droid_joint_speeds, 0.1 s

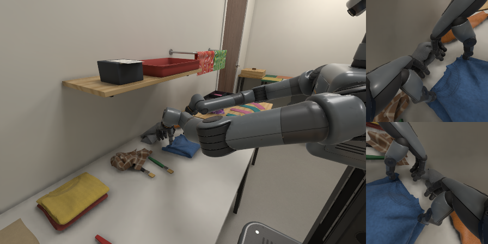R joints 55 34 -63 74 51 -46 34, 706 -60 828, -4 9 -100, 93 37 0, 52, tips 16 13 124, 27 81 124, 6 81 124, -16 81 121. L joints 64 36 -76 72 58 -40 40, 711 49 829, -5 -10 -99, -93 37 1, 52, tips 17 -12 124, 27 -80 125, 6 -81 125, -16 -81 121. Torso joints 643. Base. Camera 232 672 1317, 47 -77 -43, -85 -53 2

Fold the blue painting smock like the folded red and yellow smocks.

[0.03, 0.05, 0.02, 0.10, -0.09, -0.07, 0.05, 0.46, 0.000, 0.000, 0.000, 0.000, 0.000, 0.000, 0.000, 0.000, 0.000, 0.000, 0.000, 0.000, -0.03, 0.08, 0.06, 0.14, -0.20, 0.05, 0.15, 0.46, 0.000, 0.000, 0.000, 0.000, 0.000, 0.000, 0.000, 0.000, 0.000, 0.000, 0.000, 0.000, 0.000, 0.000, 0.000, 0.00]
